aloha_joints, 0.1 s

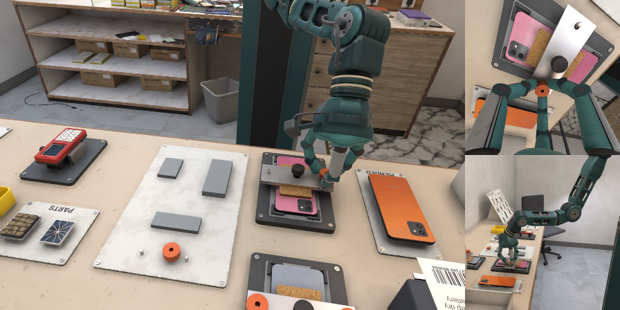R joints -41 16 76 -18 -62 -147, 424 269 853, -9 -2 -100, -97 -22 9, 23, tips 0 -20 153, 17 10 153, -18 10 153. Torso joints 796. Base. Camera 891 276 1208, -74 -31 -60, -41 91 3
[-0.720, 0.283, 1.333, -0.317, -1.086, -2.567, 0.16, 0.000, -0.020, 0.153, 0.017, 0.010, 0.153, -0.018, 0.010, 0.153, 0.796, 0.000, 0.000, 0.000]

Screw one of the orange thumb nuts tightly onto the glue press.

[-0.767, 0.337, 1.251, -0.543, -1.297, -2.018, 0.01, 0.000, 0.007, 0.138, -0.011, -0.007, 0.132, 0.013, -0.008, 0.131, 0.796, 0.000, 0.000, 0.000]
